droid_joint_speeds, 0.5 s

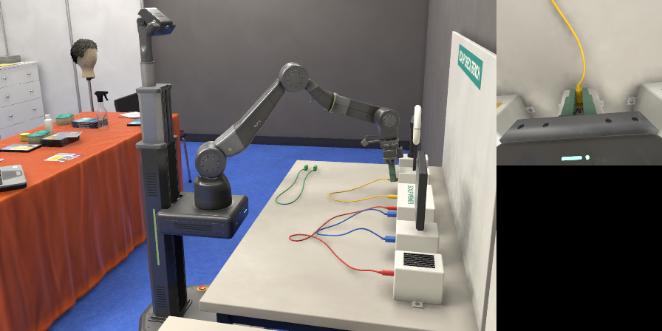R joints -16 53 54 -2 65 18, 731 115 853, 14 0 -99, 3 100 1, 12. Torso joints 350. Base. Camera 690 -1828 1472, -25 93 -28, 97 25 -3

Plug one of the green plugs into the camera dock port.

[0.00, -0.03, 0.00, 0.00, 0.03, 0.00, 0.73, 0.000, 0.000, 0.000, 0.000]
